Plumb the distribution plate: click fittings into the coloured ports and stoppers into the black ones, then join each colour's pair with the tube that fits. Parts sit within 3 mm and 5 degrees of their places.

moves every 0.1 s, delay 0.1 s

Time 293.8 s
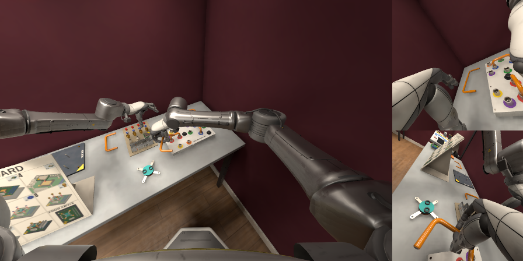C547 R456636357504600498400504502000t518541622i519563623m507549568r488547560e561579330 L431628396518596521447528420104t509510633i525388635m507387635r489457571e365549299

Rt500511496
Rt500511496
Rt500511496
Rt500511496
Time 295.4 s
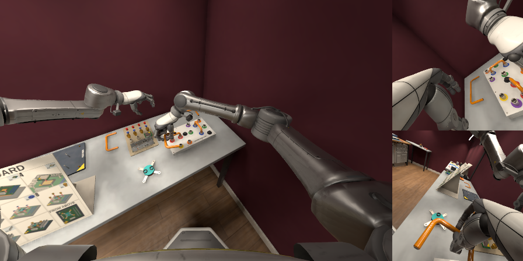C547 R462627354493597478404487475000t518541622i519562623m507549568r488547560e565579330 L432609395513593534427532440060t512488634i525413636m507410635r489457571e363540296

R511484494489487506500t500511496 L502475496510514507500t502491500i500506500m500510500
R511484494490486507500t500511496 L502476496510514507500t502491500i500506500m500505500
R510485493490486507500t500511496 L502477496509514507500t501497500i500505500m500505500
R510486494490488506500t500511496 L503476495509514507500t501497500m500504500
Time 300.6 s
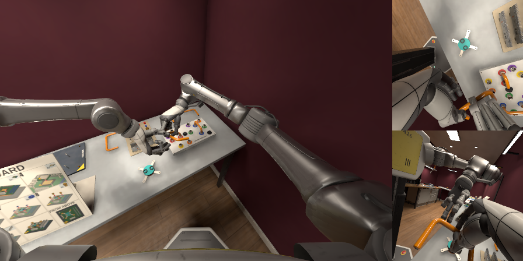C547 R470615348489584447424458450000t518540622i519562623m507549568r488547560e554579330 L469608339575542551511416553030t515472634i525426635m507427636r489457571e362540294

Rt498511496 L511504505
Rt498511496 L508502503
Rt498511496 L505501501
Rt498511496 L503500500
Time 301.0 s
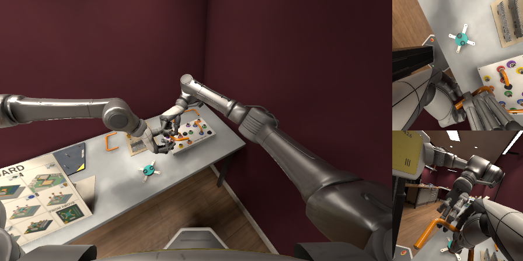C547 R470615348489584447424458450000t518540622i519562623m507549568r488547560e554579330 L474610342575542551511416553030t515472634i525426635m507427636r489457571e366542300

Rt498511495
Rt498511495
Rt498511495 Lt500498500i500501500m500502500
Rt498511496 Lt501495500i500504500m500506500
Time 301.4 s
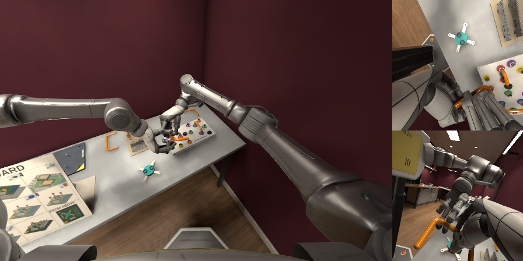C547 R470615348489584447424458450000t518540622i519562623m507549568r488547560e554579330 L474610342575542551511416553030t515472634i525426635m507427636r489457571e366542300

Rt498511496 Lt501495500
Rt498511496 Lt501496500i500504500m500506500
Rt498511496 Lt501496500i500504500m500506499
Rt498511496 Li500504500m500506499
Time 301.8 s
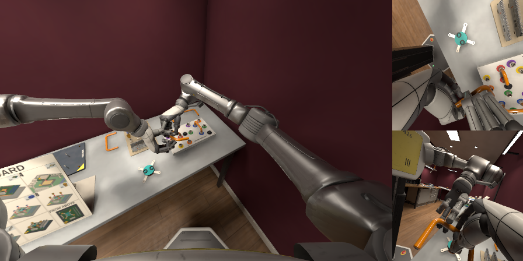C547 R470615348489584447424458450000t518540622i519562623m507549568r488547560e554579330 L474610342575542551511416553020t516467634i525430635m507433636r489457571e366542300

Rt498511495 Lt501496500i500504500m500505500
Rt498511495 Lt501496500i500504500m500504500
Rt498511495 Lt500501500i500504500m500499500
Rt498511496 Li500504500
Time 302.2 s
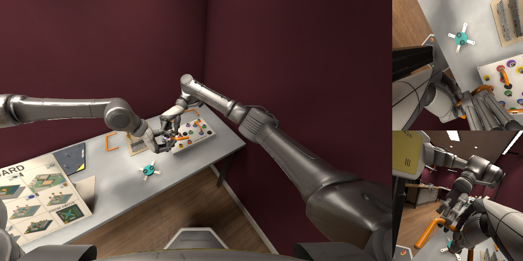C547 R470615348489584447424458450000t518540622i519562623m507549568r488547560e554579330 L474610342575542551511416553010t516464635i525436635m507439636r489457571e366542300

Rt498511496 Li500505500
Rt498511496 Lt500498500i500501500m500501500
Rt498511496 Lt501491498i499502499m500504499r500500499
Rt498511496 Lt501485496i499505497m499507497r500500497
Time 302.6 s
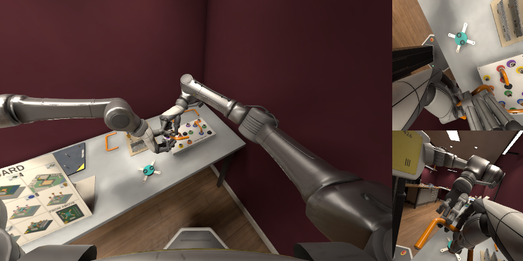C547 R470615348489584447424458450000t518540622i519562623m507549568r488547560e554579330 L474610342575542551511416553011t516465634i526439636m507437635r489457571e366542300

Rt498511496 Lt501483494i498508496m499508496r500500497
Rt498511495 Lt501485495r500500497
Rt498511495 Lt501485495i499509497m500508497r500500497
Rt498511495 Lt501485495r500500497
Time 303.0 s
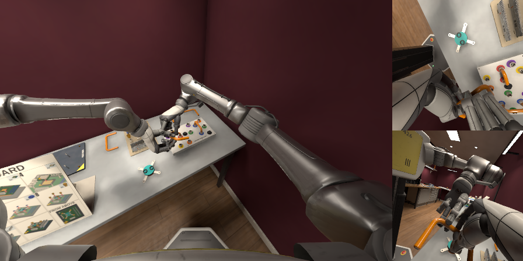C547 R470615348489584447424458450000t518540622i519562623m507549568r488547560e554579330 L474610342575542551511416553007t517462634i525438635m506439635r489457568e366542300

Rt498511496 Lt501485495r500499497
Rt498508497i501492496 Lt501485495r500499497
Rt499503499i500497499 Lt501484495i498508497r500499497
Rt500499500i500501500 Lt501484495r500499497
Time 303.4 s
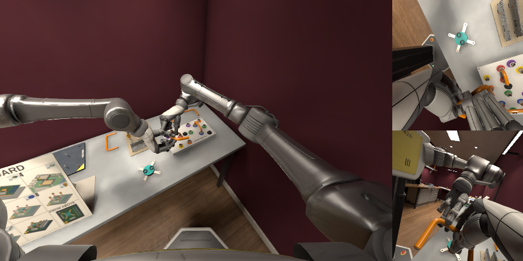C547 R470615348489584447424458450000t518540622i519562622m507549568r488547560e554579330 L474610342575542551511416553007t516462634i526439635m507439635r489456564e366542300

Lt501484494
Ri500501500 Lt500485494r500499498
Rt500499500 Lt500485495r500498499
Rt500497500i500503500 Lt500485495
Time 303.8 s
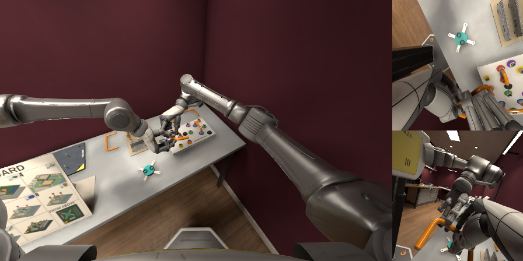C547 R470615348489584447424458450002t518539622i519564623m507549568r488547560e554579330 L474610342575542551511416553007t516462634i526439635m507440635r489454560e366542300

Rt499492500i499507500m500499504r500498503 Lt500485495
Rm500499506r501497507 Lt500484495
Ri499503500m500500506r501497507 Lt500484495
R501498500m500500507r500499506 Lt500484495
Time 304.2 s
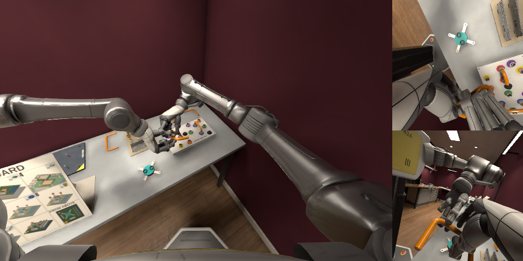C547 R470615348489584447424458450012t516531622i518571623m507548573r489544566e554579330 L474610342575542551511416553007t516462634i526439635m507440635r489453560e366542300

R502491504m500500506r500500504 Lt500484495
R503481509m500499504r500500503e492483505 Lt500484495m499508496
R503471517501505501500m500500502e498478507 Lt500484495
R502464523502510501500m500500501 L501500500t500484494
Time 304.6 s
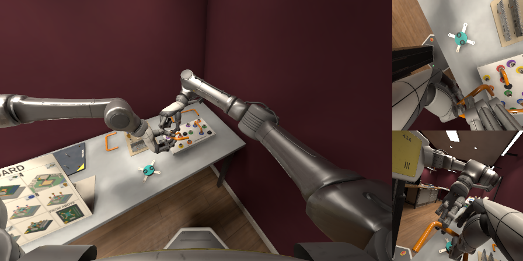C547 R470609351488584447424458450012t516531622i518571623m507547579r489544571e553576331 L474610342575542551511416553007t516462634i526439635m507440635r489453560e366542300

R498462526502513502500i500500501 L502500503501503502500t500484494
R493462528501515503500 L503499507502506504500t500484494
R490463529501517502500 L504499512503510507500t500484494
R489463529502517502500 L505500516504513509500t500484495
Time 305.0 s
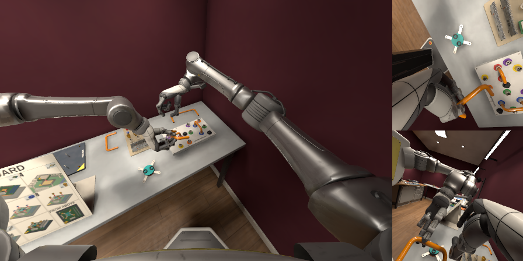C547 R467592366474585453416457468012t516531622i518571624m507547580r489544571e555565334 L475611345577545545520416549007t516462634i526439635m506440635r489453560e368542303

R489463529503517503500e497477505 L505501519504514510500t499484495
R489463529503516503500e496474503 L505500519504514510500t499484495
R489463529502517502500 L505500518505514510500t499484494
R488463528502517502500 L505500518505514510500t499484494
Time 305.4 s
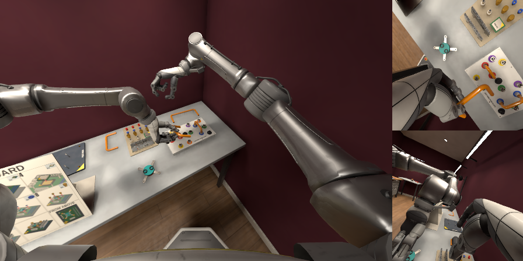C547 R462578378463585462412455485012t516531622i518571624m507547580r489544571e555557335 L476611352578553533539417539007t516462634i526439635m506440635r489453560e374542308

R488463528502517503500 L505500519504514510500t499484494e523494519
R488464528503517503500 L505500519504514510500t499484495i499507498
R489464528503517502500 L506500519505514510500t499484495
R488463528502517502500 L506500518505514510500t499484494
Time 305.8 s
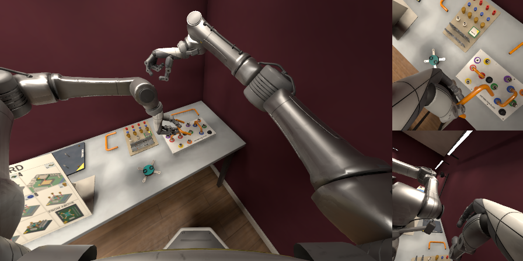C547 R456562392452584475412452506012t516531622i518571624m507547580r489544571e552548335 L478612360576562519558422523007t516462634i526439635m506440635r489453560e382539316

R489466525502516503500 L506500518505514510500t499484494
R490470522503514502500e484478497 L506500518505514510500t499484494
R493477517502511502500e485481497 L507500518504514510500t499485495
R495484511502508501500 L507500518504514510500t499485495
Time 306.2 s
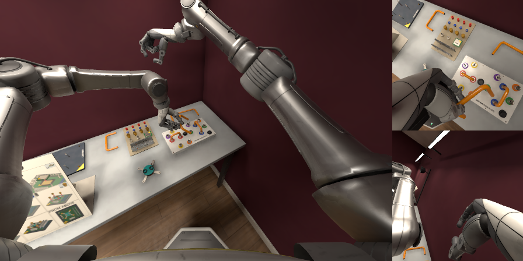C547 R451548403446583488417450523012t516531622i518571624m507547580r489544571e547538334 L480613368569572508572431504007t516462634i526439635m506440635r489453560e392537322

R498493504 L507501518505514510500t498484495
L508501518505514510500t498484495
L509501517505514510500t498484495
L508502517505514510500t498484494
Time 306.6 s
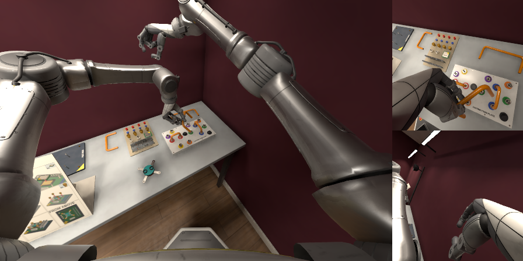C547 R449546406445583491418449527012t516531622i518571624m507547580r489544571e544535334 L482615376559581498580442483007t516462634i526439635m506440635r489453560e402536327

R502498497 L509501517505514510500t498484494
L509501517505514510500t498484494
L509502516505514510500t498484495
L510502516504514509500t498484495
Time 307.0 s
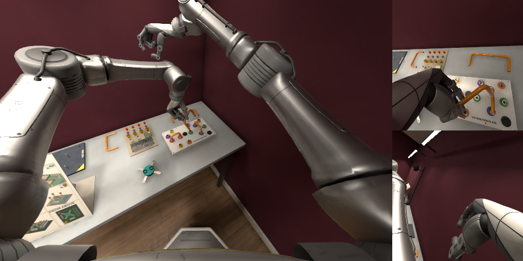C547 R449546406445583491418449527012t516531622i518571624m507547580r489544571e544535334 L485616383545589493581456462007t516462634i526439635m506440635r489453560e413534331

L511502516504514509500t498484495
L511503515505514510500t498484494
L512503513505514510500t498484494
L513504512505514510500t498484494
